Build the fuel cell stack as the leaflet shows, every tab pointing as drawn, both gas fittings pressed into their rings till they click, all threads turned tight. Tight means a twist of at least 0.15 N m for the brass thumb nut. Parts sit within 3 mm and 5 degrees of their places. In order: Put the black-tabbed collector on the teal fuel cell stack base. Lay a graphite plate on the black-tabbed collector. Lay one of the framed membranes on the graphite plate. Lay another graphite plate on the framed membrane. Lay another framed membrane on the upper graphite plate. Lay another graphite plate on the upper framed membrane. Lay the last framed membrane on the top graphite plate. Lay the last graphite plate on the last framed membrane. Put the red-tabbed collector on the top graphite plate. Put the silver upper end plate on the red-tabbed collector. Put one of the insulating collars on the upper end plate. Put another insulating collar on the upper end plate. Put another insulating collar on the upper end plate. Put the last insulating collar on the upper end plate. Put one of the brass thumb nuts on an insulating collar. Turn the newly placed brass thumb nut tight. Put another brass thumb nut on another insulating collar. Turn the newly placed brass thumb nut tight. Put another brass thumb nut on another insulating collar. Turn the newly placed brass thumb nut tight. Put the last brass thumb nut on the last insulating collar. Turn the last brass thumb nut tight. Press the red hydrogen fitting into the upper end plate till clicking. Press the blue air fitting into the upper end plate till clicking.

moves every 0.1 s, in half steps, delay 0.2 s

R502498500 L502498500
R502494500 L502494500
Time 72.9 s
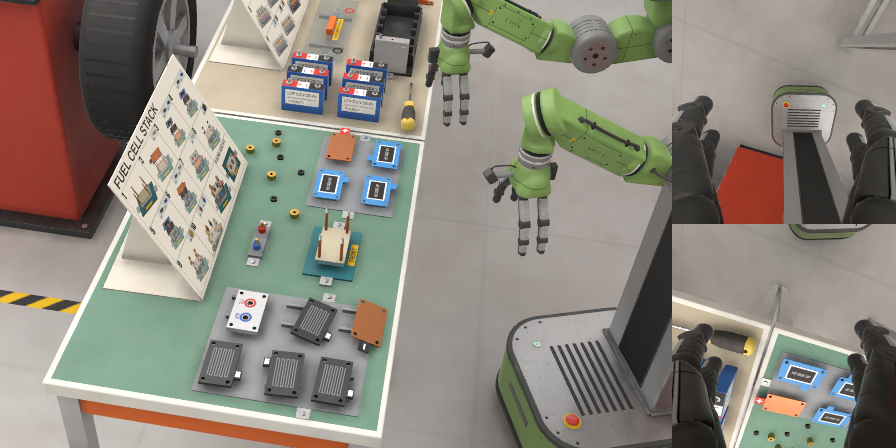C543 R576792671500600500518500402126t518426647i518574647m482574647r482426647e649755672 L601792572500600500482500598126t518574647i518426647m482426647r482574647e673757575

R502480500e498482500 L502482500e498482500
R502464500e500466500 L502464500e500466500
R502448500e498452500 L502448500e498452500
R504444499e498448500 L504444499e498448500
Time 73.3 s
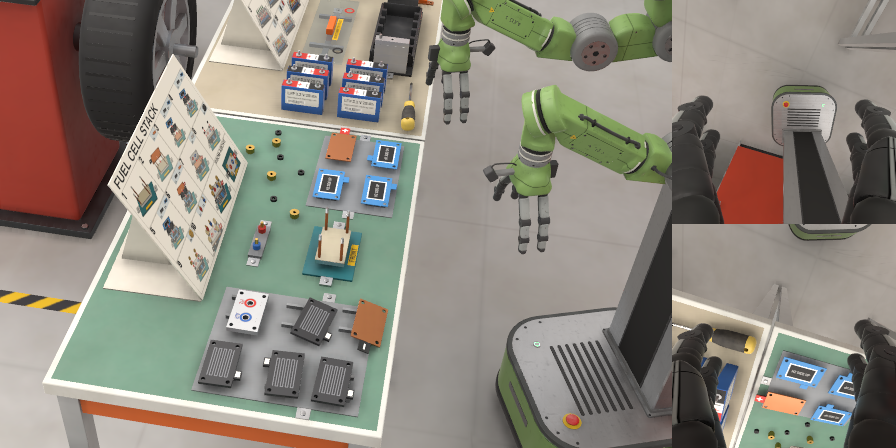C543 R576789671500600500518500402126t518426647i518574647m482574647r482426647e649751672 L601789572500600500482500598126t518574647i518426647m482426647r482574647e673754575

R502446500e498448500 L504446499e498448500
R502452500e498452500 L502452500e500452500
R502454500e498456500 L502454500e498454500
R502460500e500462500 L502462500e500462500
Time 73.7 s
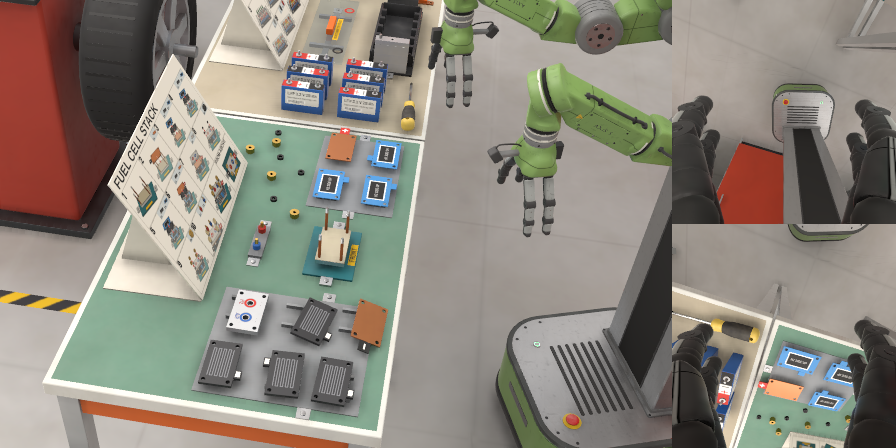C543 R576778671500600500518500402126t518426647i518574647m482574647r482426647e649740672 L601778572500600500482500598126t518574647i518426647m482426647r482574647e673743575

R502476500e502472502 L502476500e500474500
Re500488500
hold
Re500500500 Le500500500
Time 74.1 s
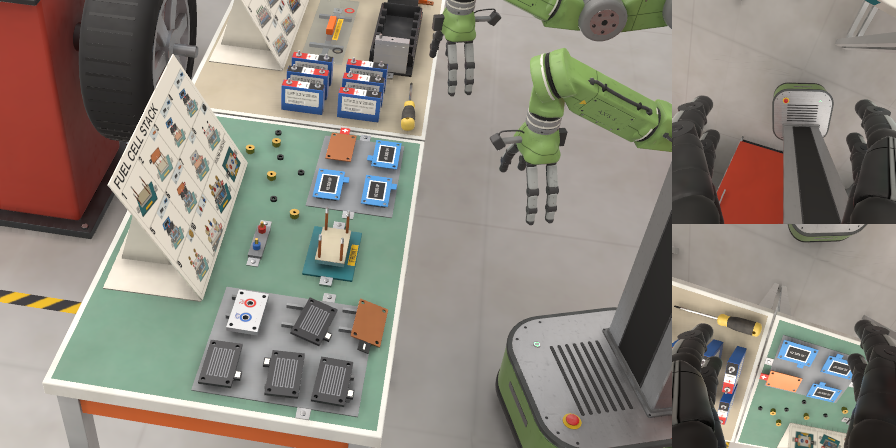C543 R576773671500600500518500402126t518426647i518574647m482574647r482426647e649735672 L601773572500600500482500598126t518574647i518426647m482426647r482574647e673737575

hold
hold
hold
hold
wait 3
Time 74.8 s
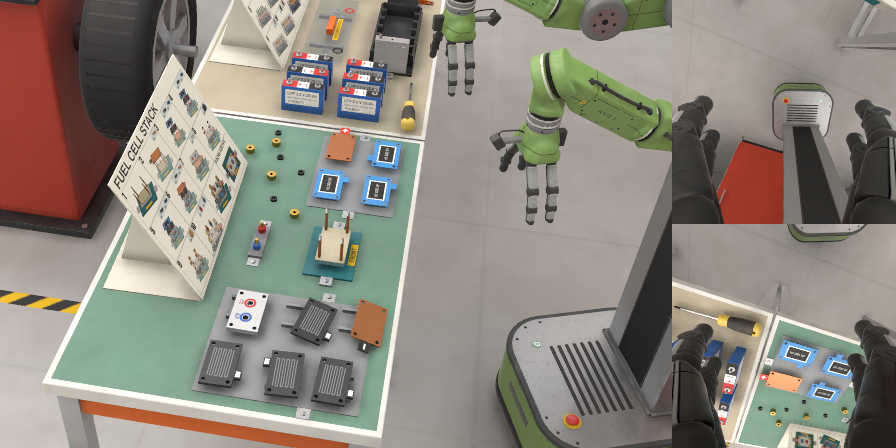C543 R576773671500600500518500402126t518426647i518574647m482574647r482426647e649735672 L601773572500600500482500598126t518574647i518426647m482426647r482574647e673737575

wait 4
L497498492t500494500i500506500m500506500r500494500
L489498479500498500500t500489500i500511500m500511500r500489500
L476498459t500489500i500512500m500512500r500488500
R502498500 L464500442500496502500t500491500i500511500m500511500r500489500
L454498428500494502500t500494500i500511500m500511500r500489500
L451498420t500495500i500511500m500511500r500489500e448484473
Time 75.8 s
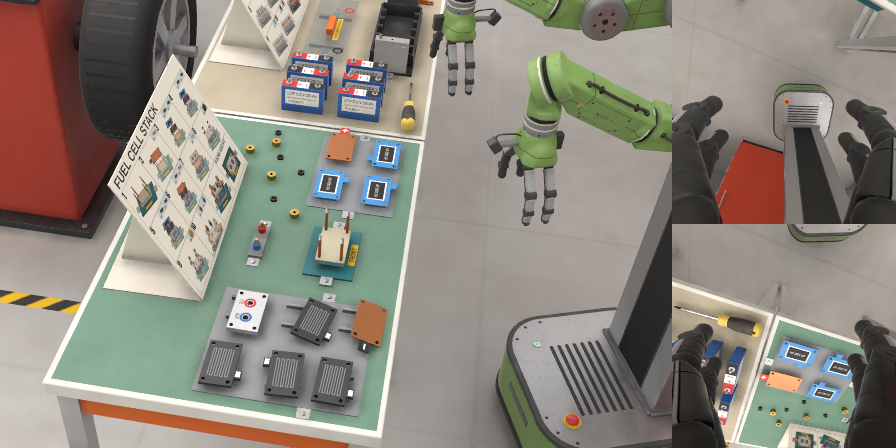C543 R576773671500600500518500402126t518426647i518574647m482574647r482426647e649735672 L598773566501600500481500598108t518562647i518438647m482438647r482562647e668737573

L453498422498494500500t500495500i500511500m500511500r500489500e448478471
L458498431498494502500t500493499i500511497m500511497r500489497e454480472
L471498450t500492500i500511493m500511493r500489493e467486478
L483496468t500491500i500507495m500507495r500493495e480490487
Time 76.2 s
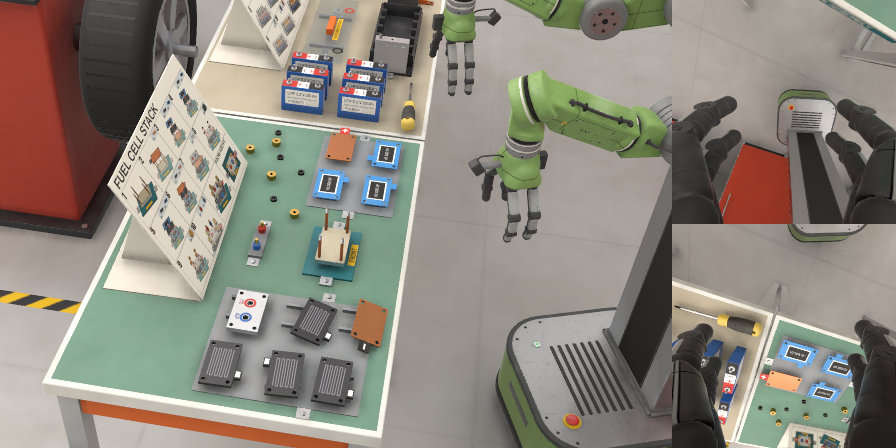C543 R576773671500600500518500402126t518426647i518574647m482574647r482426647e649734672 L587773551501600500477500597087t518555647i518452647m482452647r482548647e657733567

L494498487t500491497i500505493m500505493r500495493e489496493
Re498502500 Lt500491494e498498498
L502498502t500493494i500502497m500502497r500498497
Lt500495503i500509498m500509498r500491498
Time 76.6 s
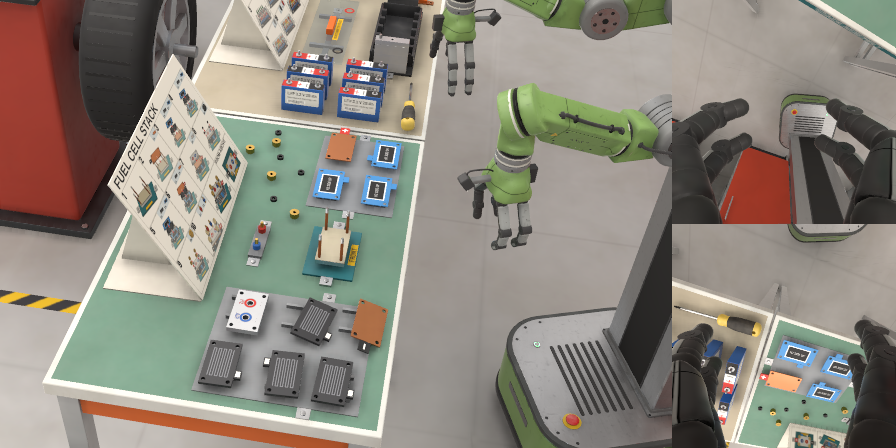C543 R576773671500600500518500402126t518426647i518574647m482574647r482426647e649734672 L584773545500600500476500597062t518541644i518463638m482463638r482537638e655731566

Lt500501501i500499500m500499500r500501500
Lt500498496i500499500m500499500r500501500
Lt500495495i500504499m500504499r500496499
L504498501t500499495i500498500m500498500r500502500
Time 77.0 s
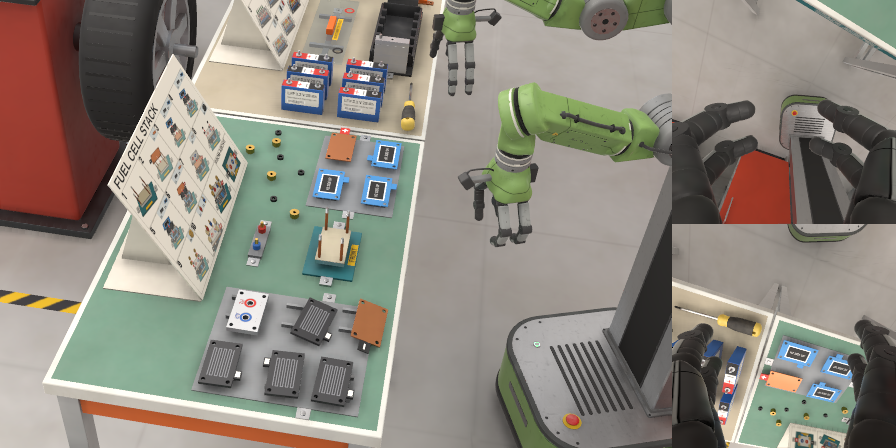C543 R576773671500600500518500402126t518426647i518574647m482574647r482426647e649734672 L584773545500600500476500597056t518538644i518466637m482466637r482534637e655731566

hold
hold
hold
B501502499
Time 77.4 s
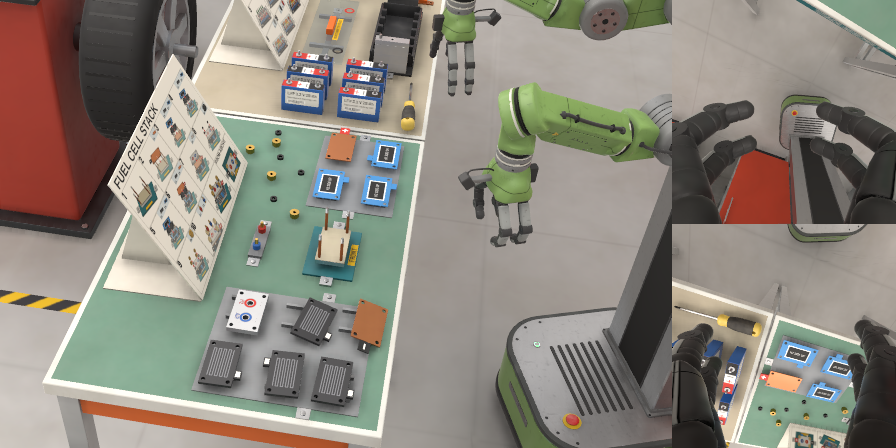C543 R576773671500600500518500402126t518426647i518574647m482574647r482426647e649734672 L584773545500600500476500597056t518536637i518464637m482464637r482536637e656731566

B506508495
B512516489
B519525484
B525533479
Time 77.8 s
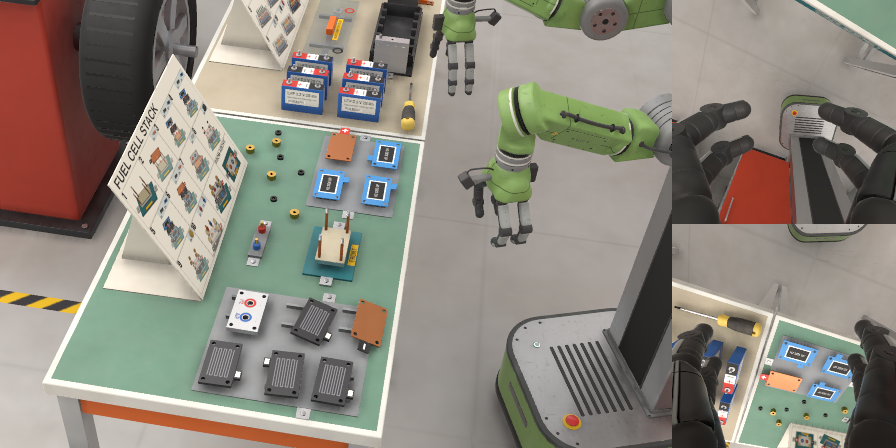C543 R576773671500600500517500402126t518426647i518574647m482574647r482426647e648734670 L583772545499600500477500597058t518537637i518463637m482463637r482537637e653731563

B531540474
B536546470
B540550467
B542554464
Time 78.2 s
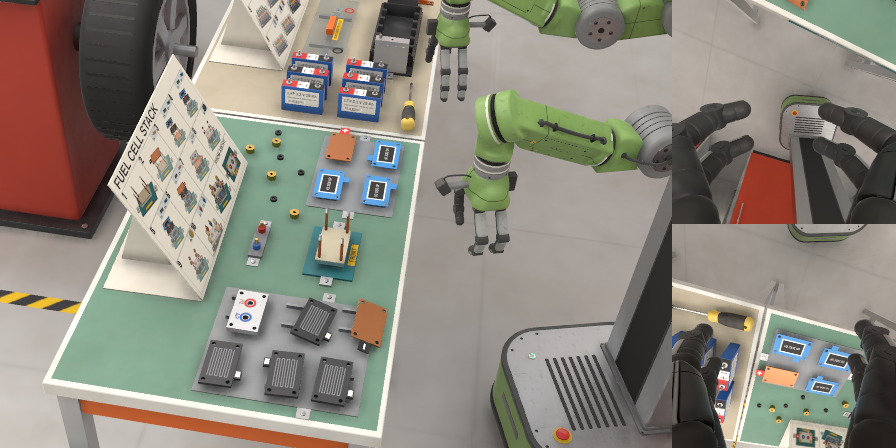C543 R570773662500600500511500401126t518426647i518574647m482574647r482426647e642734656 L569773536500600500483500599058t518537637i518463637m482463637r482537637e639731549

B544555462
B545556462
B544556463
B542555464
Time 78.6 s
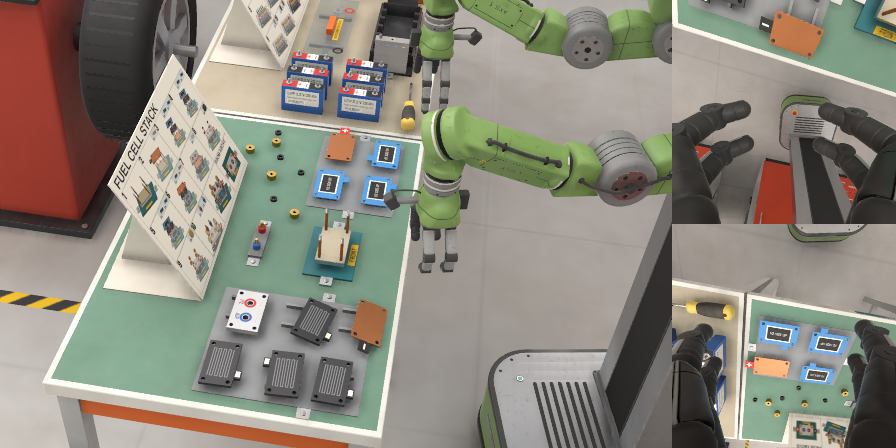C543 R561773651500600500501500400126t518426647i518574647m482574647r482426647e631734637 L547773526500600500493500600058t518537637i518463637m482463637r482537637e618731531

B540551466
B537547469
B531541473
B526534478
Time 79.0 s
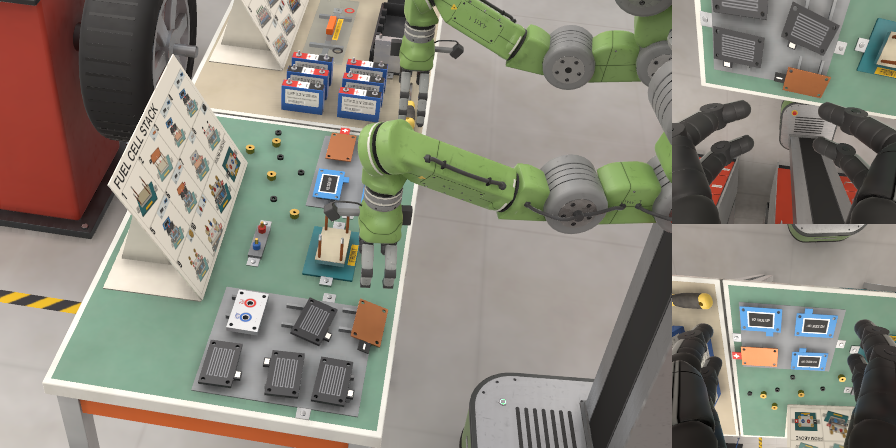C543 R550773640500600500491500400126t518426647i518574647m482574647r482426647e620734620 L523773517500600500503500600058t518537637i518463637m482463637r482537637e596731516

B520526483
B514518488
B506509494
hold
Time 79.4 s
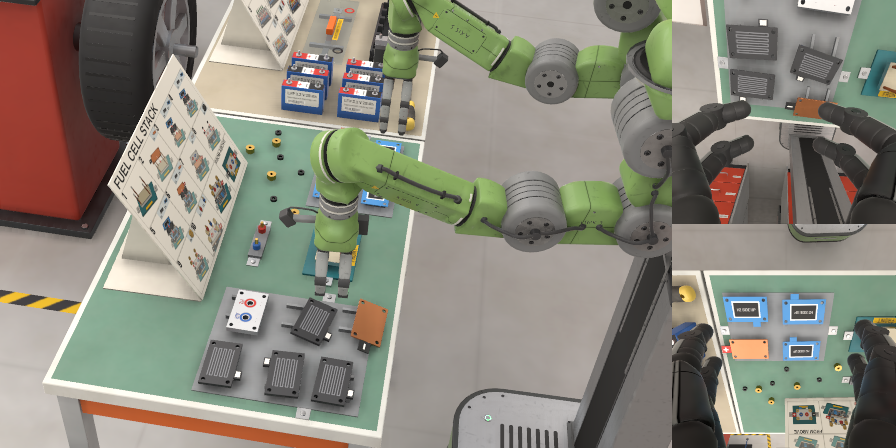C543 R543773634500600500485500401126t518426647i518574647m482574647r482426647e613734612 L509773513500600500509500600058t518537637i518463637m482463637r482537637e584731509

hold
hold
hold
hold
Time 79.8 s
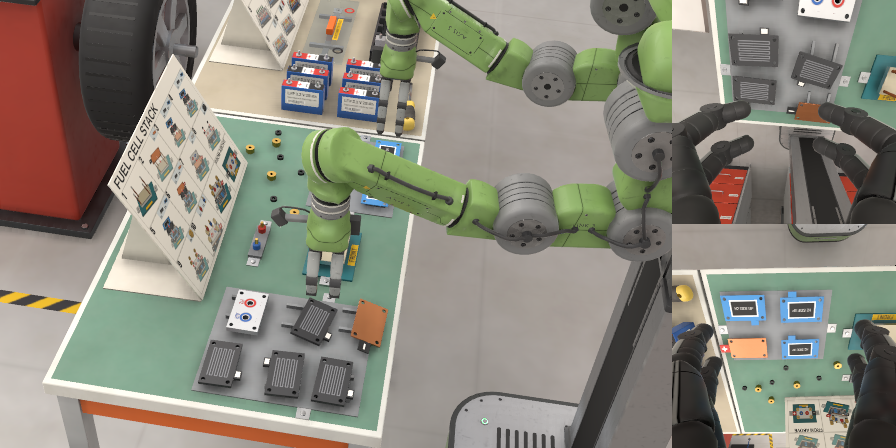C543 R544772634500600500484500401126t518426647i518574647m482574647r482426647e613734611 L509772513499600500510500600058t518537637i518463637m482463637r482537637e583731509

hold
hold
hold
hold
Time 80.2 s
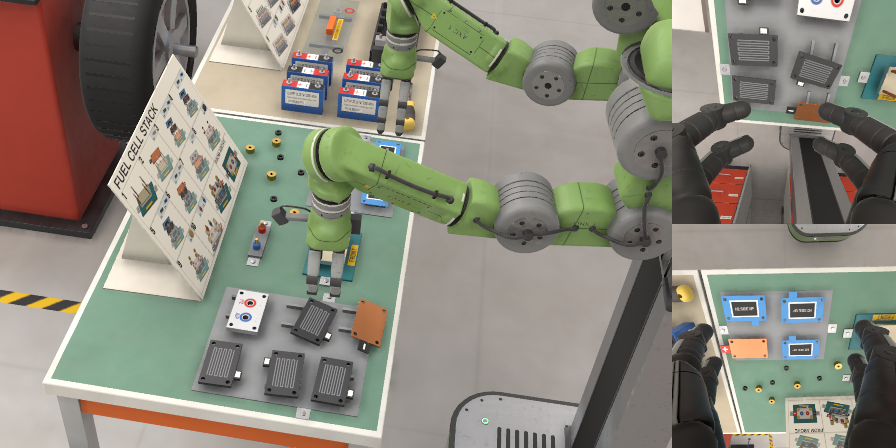C543 R543773634500600500484500401126t518426647i518574647m482574647r482426647e613734611 L508773513500600500510500600058t518537637i518463637m482463637r482537637e583731509

hold
R503508506t500504500i500496500m500496500r500504500 L509508505500490500500
R502520512t500509500i500491500m500491500r500509500 L513520508500476500500e512510502
R503540524t500509501i500495501m500495501r500505501e498510502 L527540519500452500500e525526505
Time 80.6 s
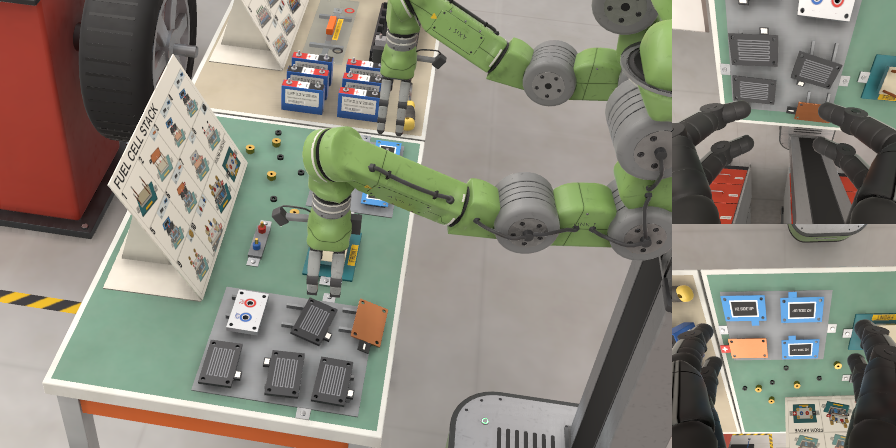C543 R543773634500600500484500401126t518426647i518574647m482574647r482426647e613735611 L509773513499600500509500600058t518537637i518463637m482463637r482537637e583732509

R505558538t500514503i500479504m500479504r500521504 L538554527502432502500
R509574547t500500499i500498499m500498499r500502499 L549570534503416508500
R509580551500502502500t500498498i500500498m500500498r500500498 L554578539506406513500
R507584553t500497498i500505497m500505497r500495497 L558582538510402517500
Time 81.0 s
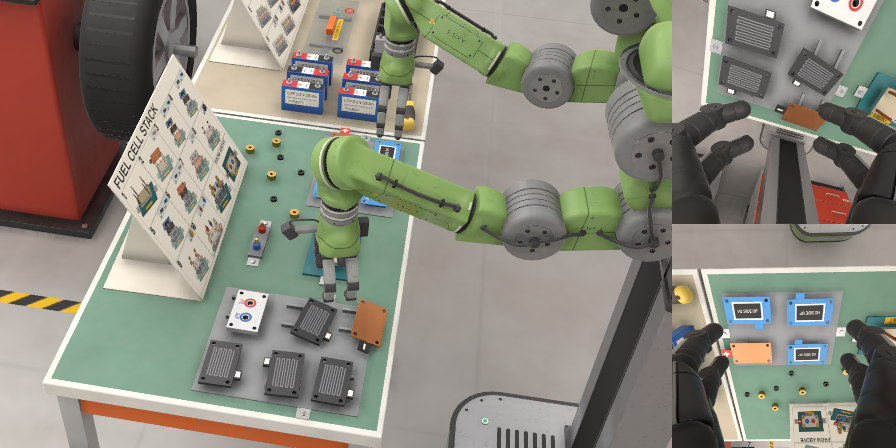C543 R544782640501600500484500401102t518440649i518559649m482559649r482441649e613739613 L514782517499600500472499596058t518537637i518463637m482463637r482537637e591741510

R507586553t500506501i500491501m500491501r500509501 L558582538513402518500
R507578550t500520502i500470501m500470501r500530501 L553576535517408518500
R506568542t500500499i500502500m500502500r500498500 L547566530519418518500
R504550530i500511498m500511498r500489498 L533548522517440520500
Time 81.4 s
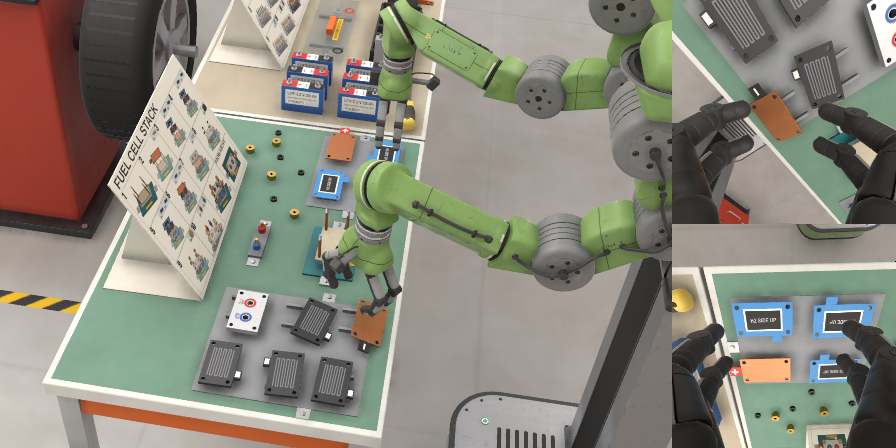C543 R545800651501600499484499401100t518441647i518556648m482556648r482444648e612747616 L525798526486599502419487557058t518537637i518463637m482463637r482537637e609757509

R503532520t500490499i500517498m500517498r500483498 L522530513513462518500
R503512510 L513514506508482511500
Rt500499500 L506504501
L502500498500500502500
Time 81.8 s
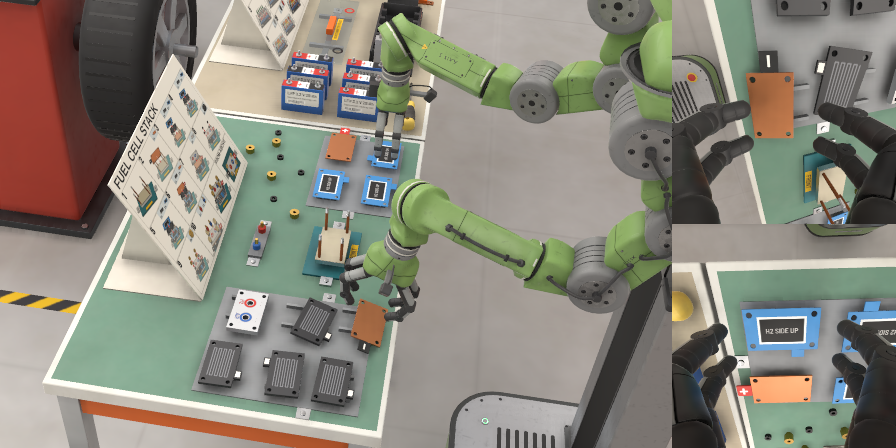C543 R545809657500600500484500401106t518439647i518560647m482560647r482440647e611750618 L531807530472596504406472521058t518537637i518463637m482463637r482537637e621763506

hold
hold
R502500500
hold
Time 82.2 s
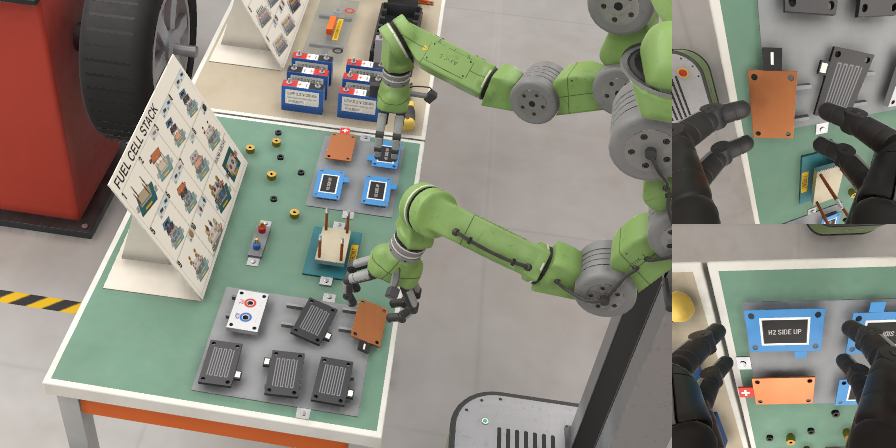C543 R545809657500600500484500401107t518438647i518562647m482562647r482438647e612750618 L531808530471596504407471520058t518537637i518463637m482463637r482537637e622763506

Re498512500 L502504500500500498500e498498500
L500516500501500496500
L498532500501500494500
L496546501501500492500
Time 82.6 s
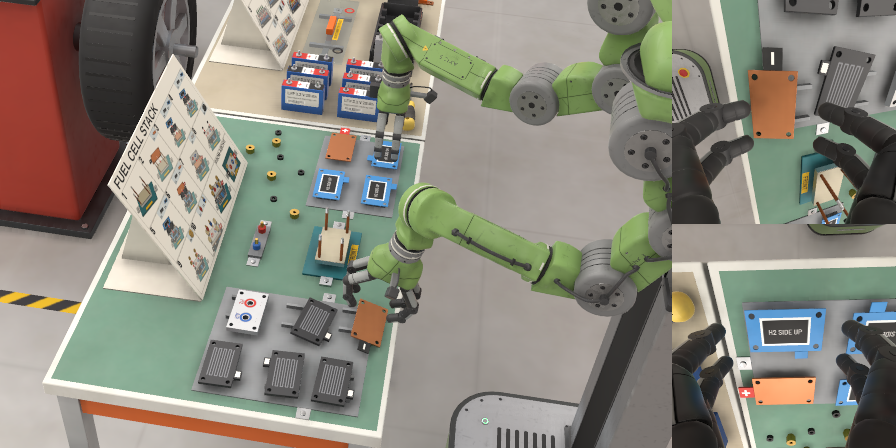C543 R545809657500600500484500401107t518438647i518562647m482562647r482438647e612751618 L531809530473596505406472520058t518537637i518463637m482463637r482537637e621762506

L498550500
L500542498
L502532498
L504526497
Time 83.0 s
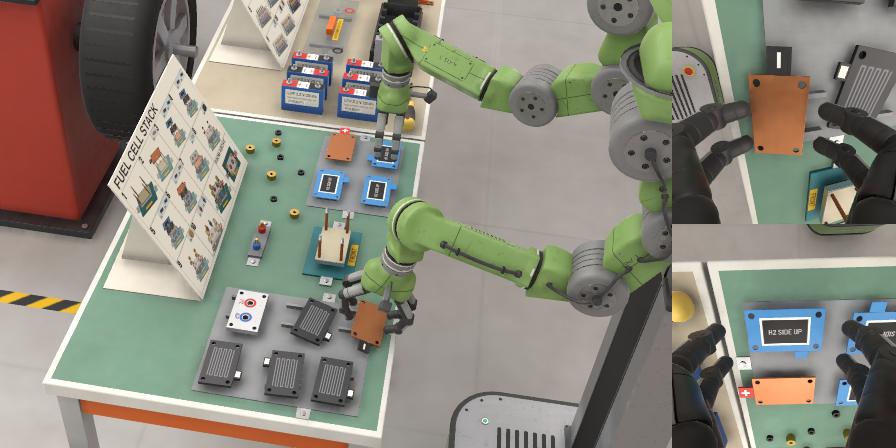C543 R545809657500600500484500401107t518438647i518562647m482562647r482438647e612751618 L530819530477597505405476520058t518537637i518463637m482463637r482537637e619764506

L504520499
hold
Lt500496495i500504495m500504495r500495494
Lt500495494i500504495m500504495
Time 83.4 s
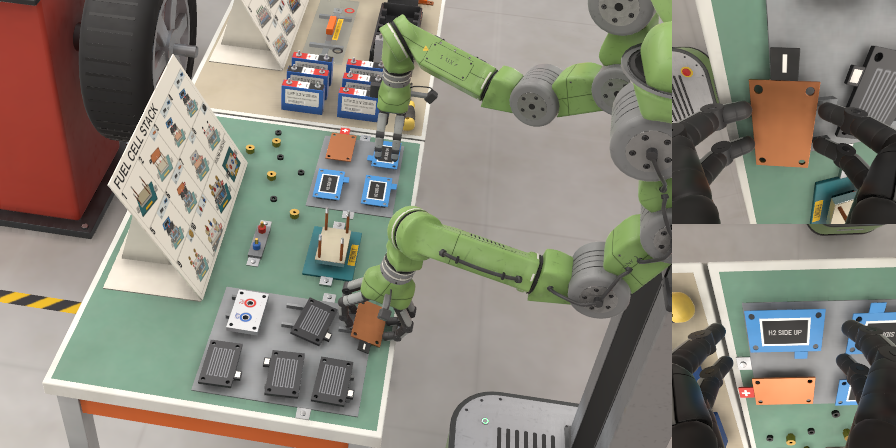C543 R546809657500600500484500401107t518438647i518562647m482562647r482438647e612751618 L531821530476597505405476520056t518537637i518465636m482465636r482537637e619764506

Lt500496495i500501498m500504496r500497497
Lt500496502i500506501m500506501r500494501
Lt500497503i500506501
hold
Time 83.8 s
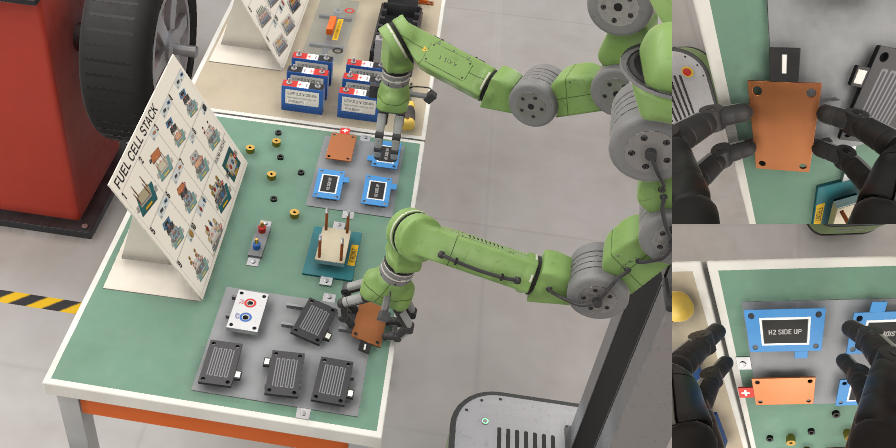C543 R545809657500600500484500401107t518438647i518562647m482562647r482438647e612751618 L530822530477597505405476520052t518534634i518467632m482467632r482534634e619765506

Li500506500r500493499
L500502500t500495499i500506499m500506499r500492498
L500502500500500500500i500507499m500507499r500491498
L500500498t500494499i500509499m500508499r500490498
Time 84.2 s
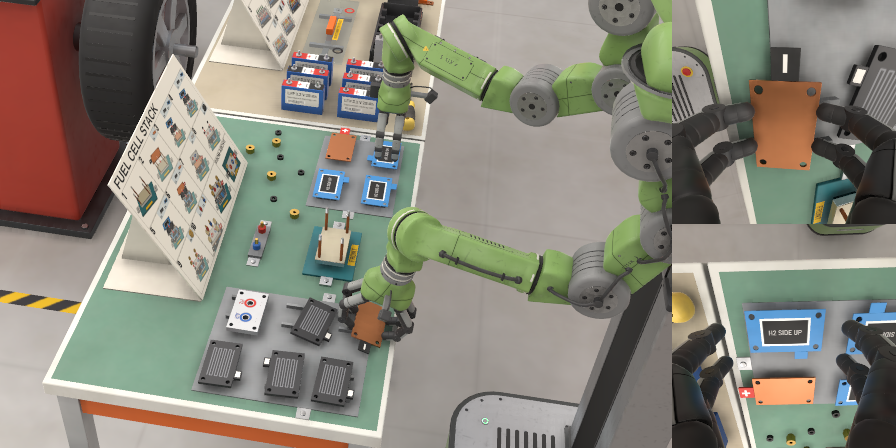C543 R545809657500600500484500401107t518438647i518562647m482562647r482438647e612751618 L530822530477597505405476520051t518534636i518467633m482467633r482534635e619765506

Li500510498m500510498r500489498
Lt500493498i500511497m500511497r500489497
L502500500t500492498i500512497m500512497r500488497
Li500513496m500513496r500487496
Lt500491497i500514496m500514496r500486496
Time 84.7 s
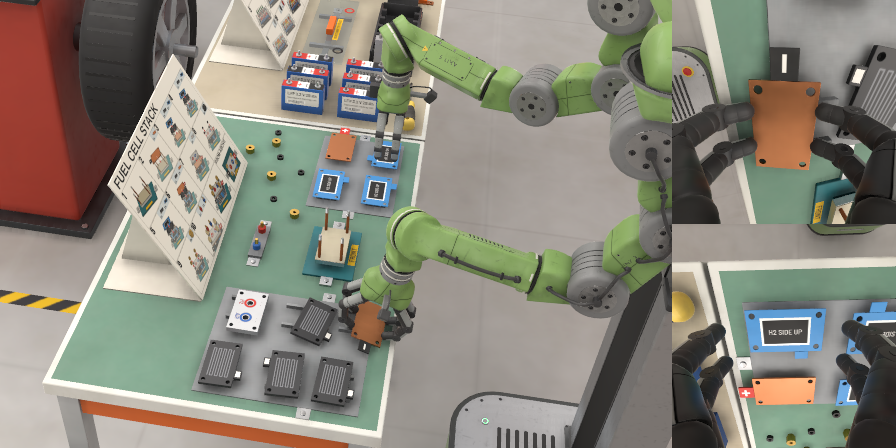C543 R545809657500600500484500401107t518438647i518562647m482562647r482438647e612751618 L530822530477597505405476520050t518533636i518467634m482467634r482533634e619765506

Lt500490497i500515495m500515495r500485496
hold
Lt500489496i500517494m500517494r500483495
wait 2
L502498498i500518494m500518494
L502494498
L502492498
L500486500500500498500
L498472500499500494500
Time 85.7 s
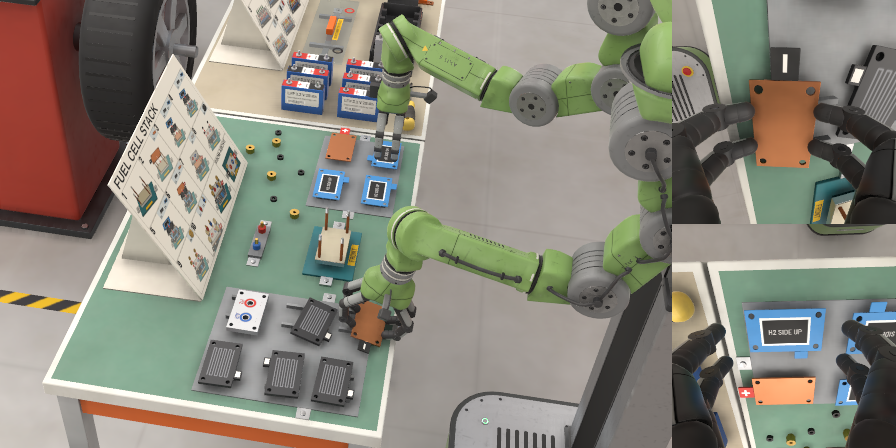C543 R545809657500600500484500401107t518438647i518562647m482562647r482438647e612751618 L531821530477597505405476520048t518532635i518468634m482468634r482531634e619764506

L496454513499500490500
L490434532498498488500
L481418555498498488500
L476414572498498486500
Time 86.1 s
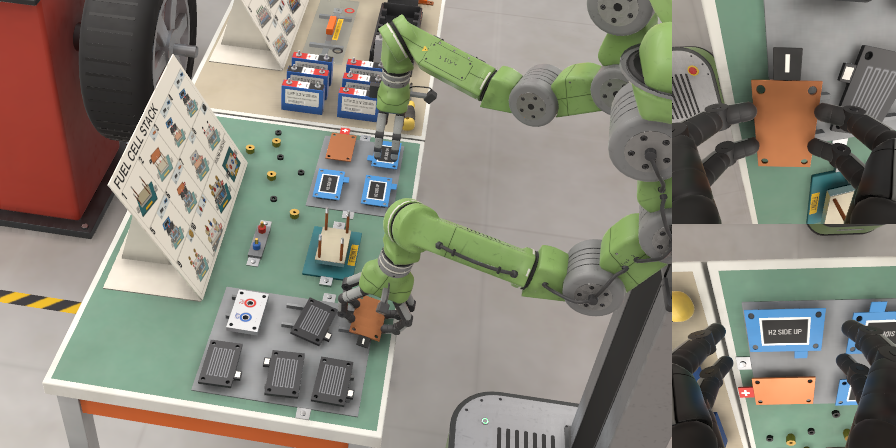C543 R545809657500600500484500401107t518438647i518562647m482562647r482438647e612751618 L530813533482598504404482520048t518533635i518469634m482470634r482530634e614762508

L471424585500498486500
L469444597500498488500
L466466606500498488500
L465484610498498488500m500508497r500500501
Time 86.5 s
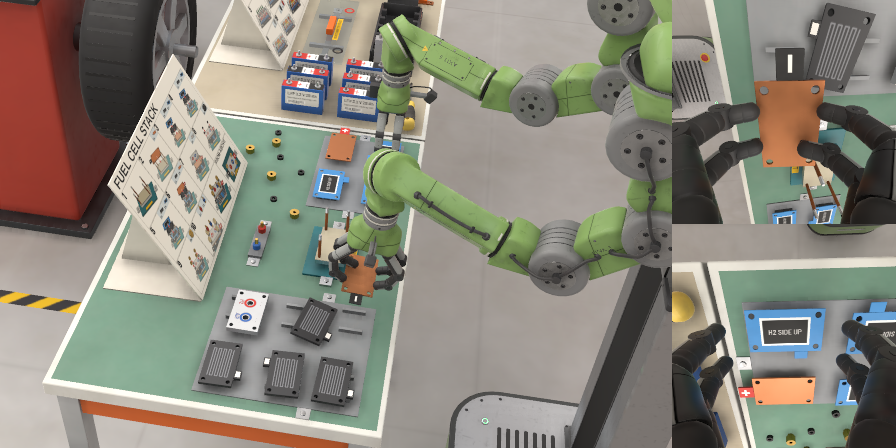C543 R545809657500600500484500401107t518438647i518562647m482562647r482438647e612751618 L525800546490599503402490519046t519535636i518473632m482475632r482518630e598756516

L466494608500498488500t500486492i500514493m500513494r500490494
L468498603500498488500t500488493i500511495r500489493
L476498578501498492500t500500501i500499504m500500503r500498502
L489496538t500501504i500498507m500499506r500501506
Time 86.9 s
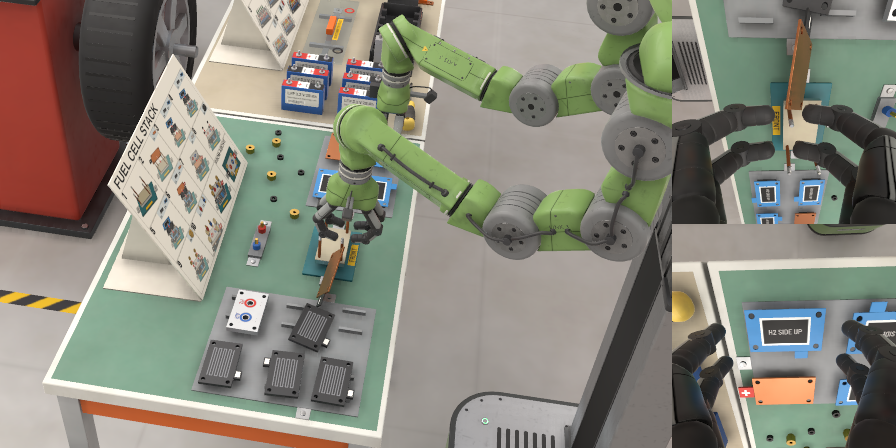C543 R545809657500600500484500401107t518438647i518562647m482562647r482438647e612751618 L517797571500600501401500517007t518514627i518492624m482491625r482509625e581748530

Lt500499503i500499505m500499505r500501505
Lt500494501i500503502m500503502r500497502
L503498495500500500500t500494500i500505500m500505500r500495500
Lt500494500i500505500m500505500r500495500
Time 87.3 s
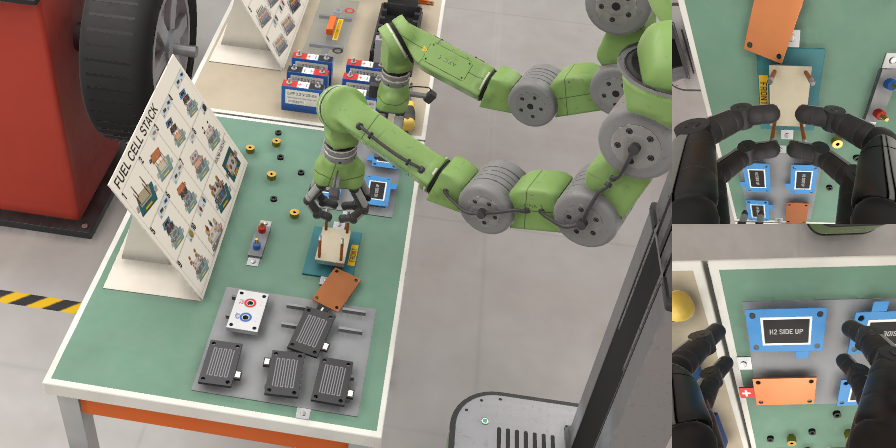C543 R545809657500600500484500401107t518438647i518562647m482562647r482438647e612751618 L516797576502600501401502517007t518513631i518490631m482490631r482510631e578746533

Lt500495500i500504500m500504500r500496500
R500506500 L501500492500502500500t500506500i500492500m500492500r500508500
R497516496 L503498477500508500500t500513500i500485500m500486499r500514499
R497526494 L505498449502516502500t500517500i500481499m500481499r500518499
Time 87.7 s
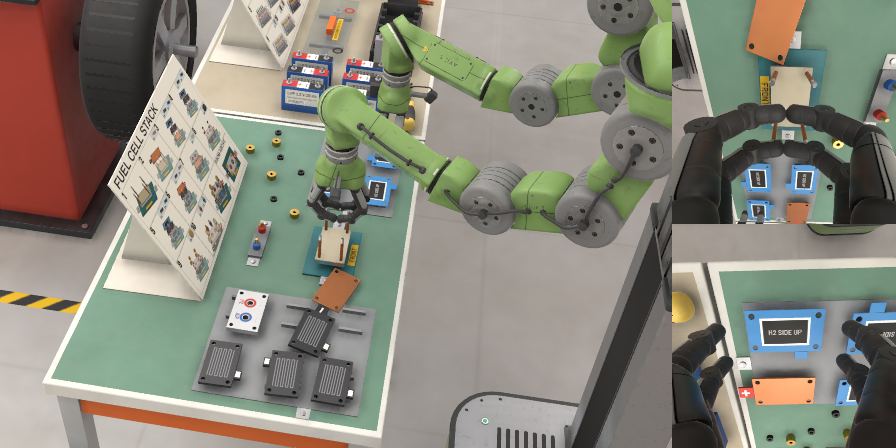C543 R545810657500600500484500401107t518438647i518562647m482562647r482438647e612751618 L516797576502600501401502517000t518509631i518493631m482492631r482508631e578746534

R499536494 L509500416505524505500t500517500i500481500m500481500r500519500
R501538496 L510502396505530507500t500515505i500481507m500481507r500519507
R501532496 L511504391503534510500t500512507
R502520498t500507500i500495500m500495500r500505500 L509502406503530510500
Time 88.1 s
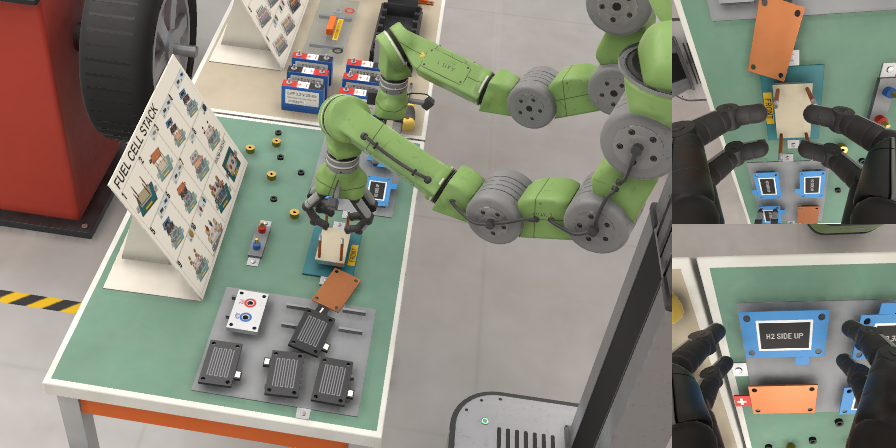C543 R544817657500600500484500401107t518438647i518562647m482562647r482438647e611754618 L516797562499600503405498532045t518531632i518470633m482470633r482530633e584749525

Ri500490500m500490500r500510500 L507504432503522510500m500498502
Rt500505500i500496500m500496500r500504500 L505502463501512508500
Ri500496500m500496500r500504500 L502502486
Ri500501500m500501500r500499500 L501500496
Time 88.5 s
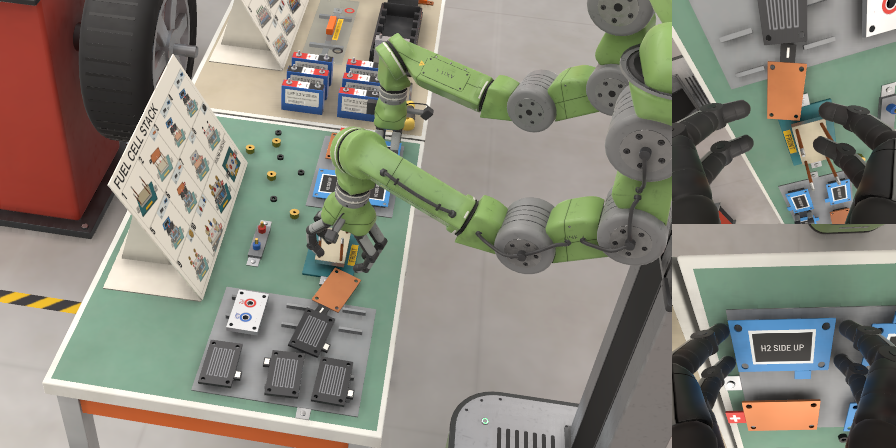C543 R545819657500600500484500401095t518444647i518555647m482555647r482445647e611755618 L517797547493600507412491547059t519538638i518463638m482462638r482537638e592753517

Rt500502500
Rt500503500
R502496500i500494500m500494500r500506500
R502494500t500504501i500489501m500489501r500510501
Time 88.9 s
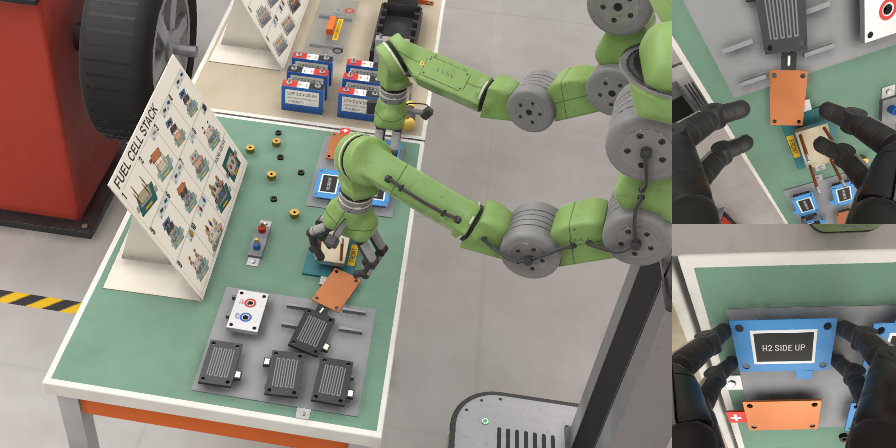C543 R544819657500600500484500401095t518445647i518556647m482556647r482444647e611755618 L517798547493600506412491547059t518538638i518463638m482463638r482537638e592753517

R502492500t500504501
R502494498t500505501i500492501m500492501
Rm500494500
hold
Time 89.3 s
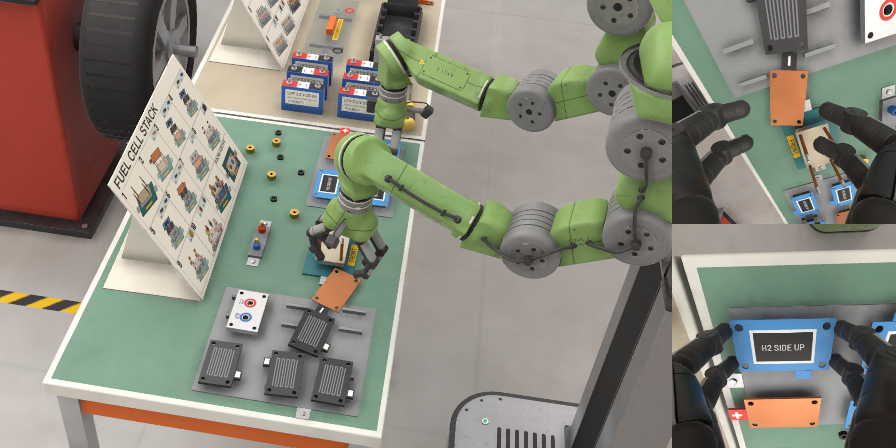C543 R544818657500600500484500401092t518445647i518553647m482553647r482445647e611754618 L517797547493600506412491547059t518538638i518463638m482463638r482537638e592753517

hold
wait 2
R504496497
hold
hold
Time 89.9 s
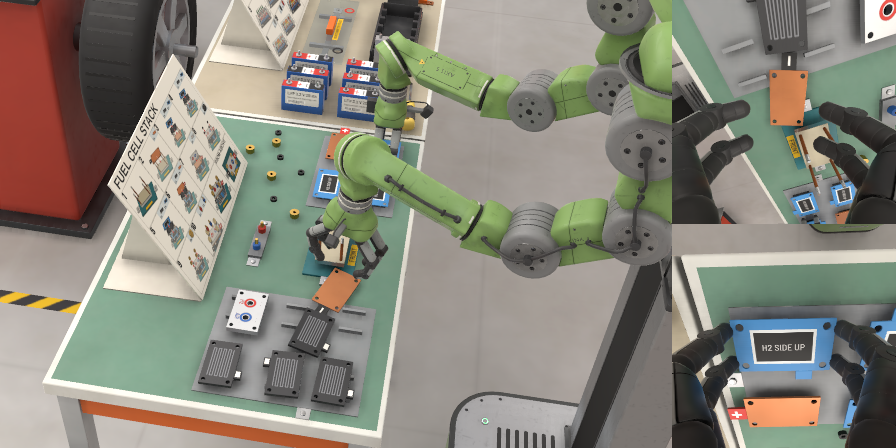C543 R544818657500600500484500401092t518446647i518554647m482554647r482446647e611754618 L517797547493600506412491547059t518538638i518463638m482463638r482537638e592753517

hold
L500508502
L501520506
L500538512
L500552516
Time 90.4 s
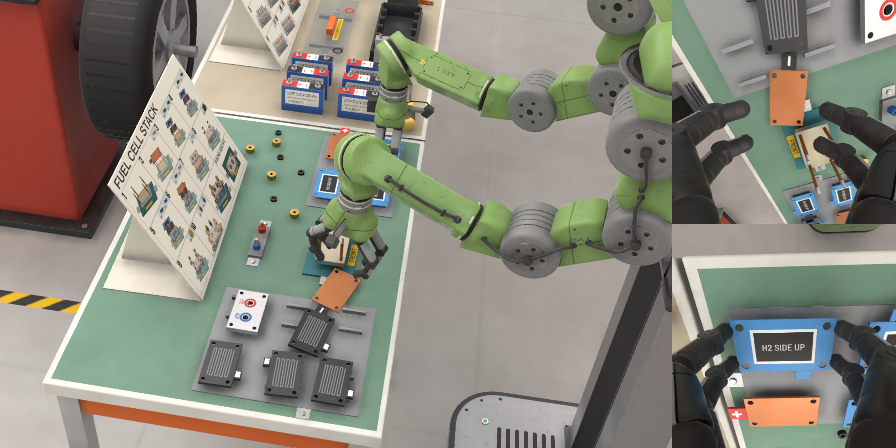C543 R545818657500600500484500401092t518446647i518554647m482554647r482446647e612754618 L517799548493600506412491547059t518538638i518463638m482463638r482537638e592753517

L499562518
L499562518
L500556516
L500548512
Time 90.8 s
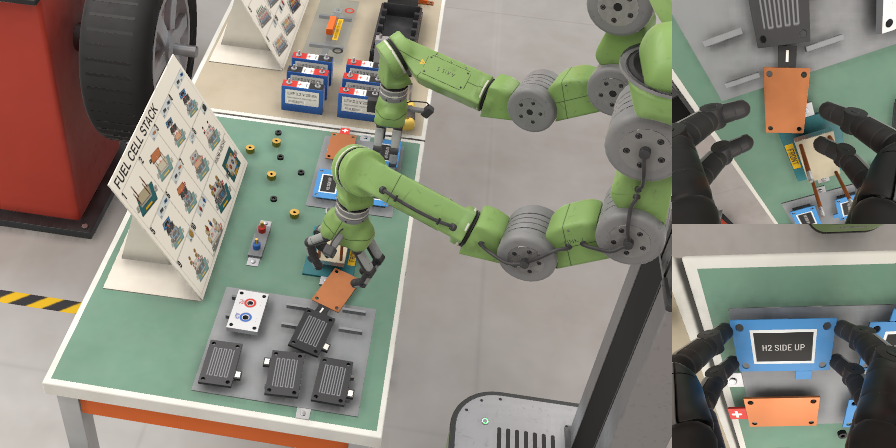C543 R545818657500600500484500401092t518446647i518554647m482554647r482446647e612754618 L517811552493600506412492547059t518538638i518463638m482463638r482537638e592757518

L501540506
L502534502
L502526500
L502522500
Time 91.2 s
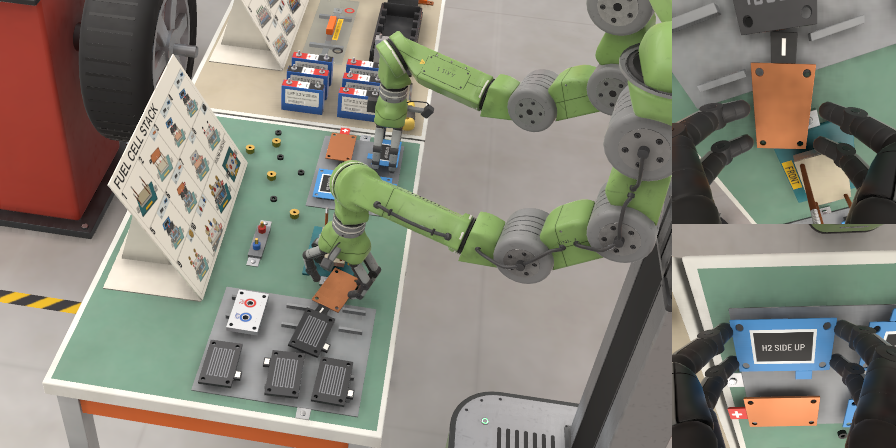C543 R545818657500600500484500401092t518446647i518554647m482554647r482446647e612754618 L516820553493600506412491547059t518538638i518463638m482463638r482537638e591759519

L502512498
hold
Lt500496495i500506494m500505493r500495493
Lt500495493
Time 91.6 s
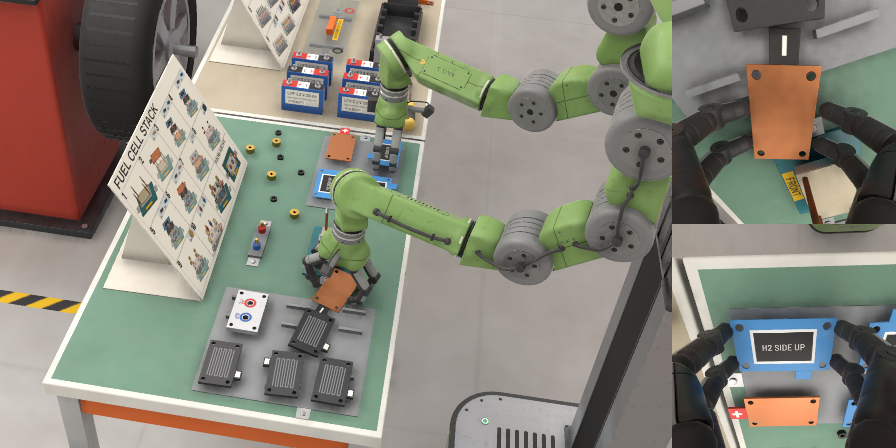C543 R545818657500600500484500401092t518446647i518554647m482554647r482446647e612754618 L516822554493600506412491547059t518538638i518463637m482463637r482537638e591759519

Lt500496494i500505495m500503497r500497497
Lt500495501i500506501m500506501r500494501
Lt500492503i500513500m500513500r500486500
Rt500505500m500492501 Lt500488501i500519497m500520496r500481496
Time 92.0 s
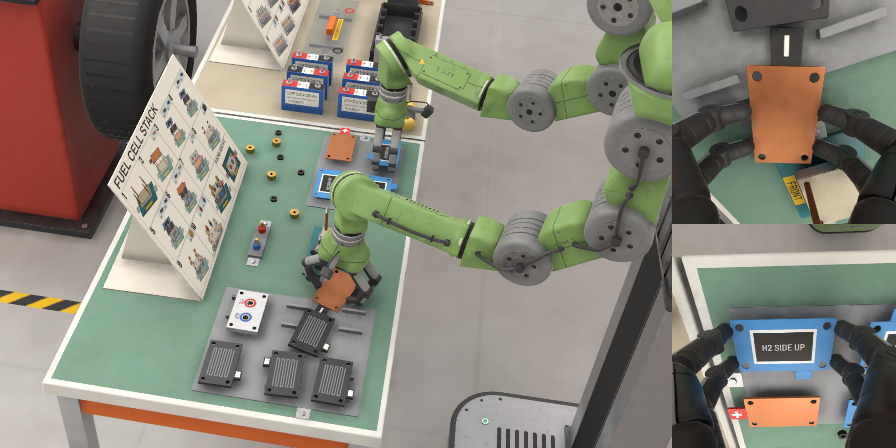C543 R544818657500600500484500401092t518446647i518554647m482554647r482446647e612754618 L516823554493600506412491547054t518535632i518465632m482465633r482535632e592759519

Lt500488498i500519495r500481495
Lt500490497i500514495m500515495r500487495
Lt500494497i500509496m500509496r500491496
Lt500498498i500505497m500505498r500495497
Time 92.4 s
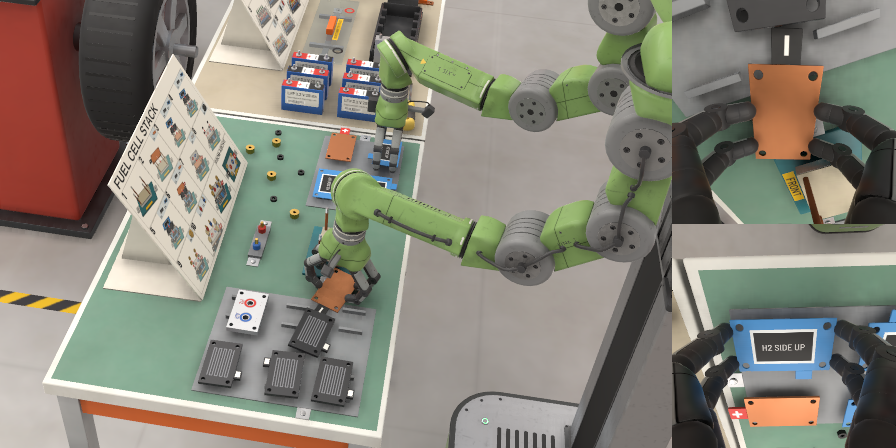C543 R545818657500600500484500401092t518446647i518554647m482554647r482446647e612754618 L516822554492600506412490547048t519533636i518468634m482468634r482531634e592759519

hold
hold
L504506497
hold
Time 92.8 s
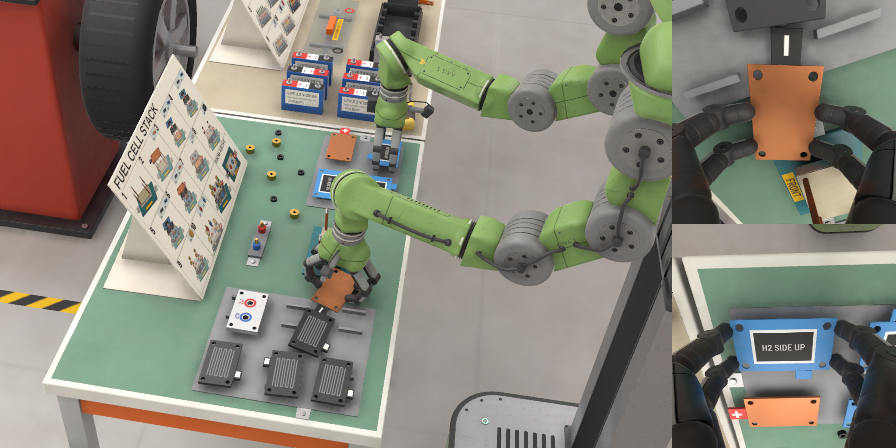C543 R545818657500600500484500401092t518446647i518554647m482554647r482446647e611754618 L516822554493600506412490547049t519533634i518468632m482468633r482532633e592759519

hold
L504504497
L504502497
hold
hold
hold
L502500498
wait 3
